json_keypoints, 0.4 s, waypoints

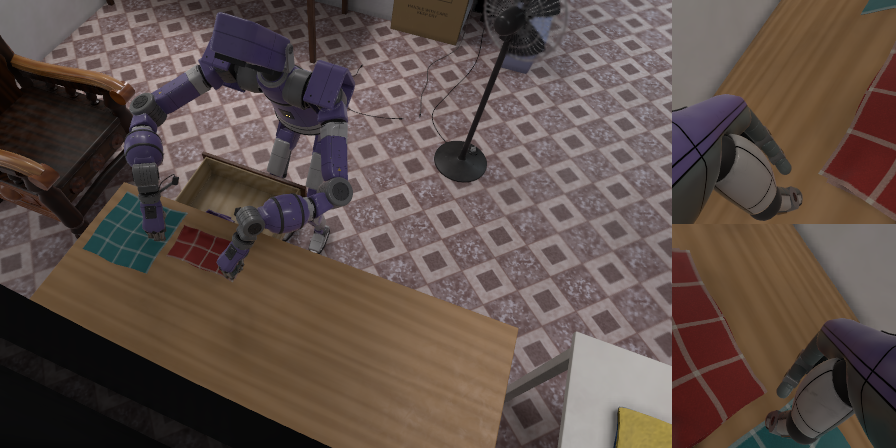R 623 -171 878, 1 -11 -99, 85 52 -5, 7, tips 15 32 124, 16 63 125, 7 44 74, -10 40 66. L 641 118 876, 0 11 -99, -90 44 5, 7, tips 15 -31 124, 16 -62 125, 6 -44 74, -10 -40 66. Base. Camera 1078 644 2184, -48 -20 -86, -41 91 1
{"right": {"points": [622.2, -157.9, 997.1, 611.8, -178.1, 878.5, 634.6, -164.1, 877.1], "thumb": [15.2, 31.5, 124.3], "index": [15.9, 62.8, 125.2], "middle": [6.5, 43.7, 74.3], "ring": [-9.8, 40.2, 65.9]}, "left": {"points": [641.3, 105.4, 995.3, 629.0, 124.1, 876.7, 653.0, 112.4, 875.4], "thumb": [15.0, -31.4, 124.4], "index": [15.6, -62.4, 125.5], "middle": [6.4, -43.9, 74.0], "ring": [-9.9, -40.3, 66.0]}, "base": [0.0, 0.0, 0.000]}

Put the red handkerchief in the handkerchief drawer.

{"right": {"points": [574.5, -153.4, 1004.8, 576.0, -175.0, 886.0, 595.4, -156.9, 886.0], "thumb": [15.4, 31.2, 124.4], "index": [15.3, 63.4, 124.9], "middle": [6.5, 43.8, 74.4], "ring": [-9.8, 40.5, 65.7]}, "left": {"points": [620.4, 103.0, 1005.7, 619.7, 123.7, 886.8, 641.6, 107.6, 886.9], "thumb": [14.8, -31.0, 124.5], "index": [15.6, -62.7, 125.3], "middle": [6.3, -43.7, 74.1], "ring": [-9.9, -40.6, 65.8]}, "base": [-0.1, 0.0, 0.000]}
